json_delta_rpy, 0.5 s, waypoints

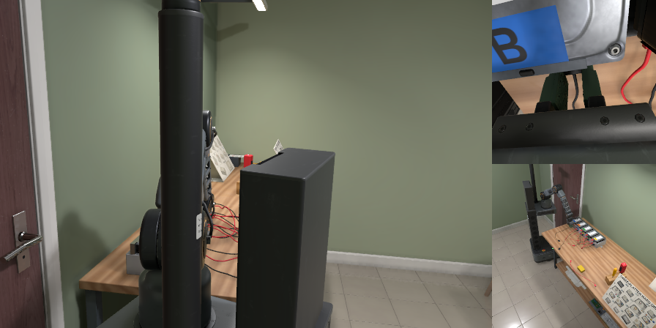R 282 -431 49, 15 5 -99, 25 -97 -1, 20. Base. Camera -312 562 598, 38 -90 -20, -92 -39 3

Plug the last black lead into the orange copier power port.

{"arm": {"position": {"x": 12.3, "y": 2.8, "z": 0.0}, "grip": 0.00}}
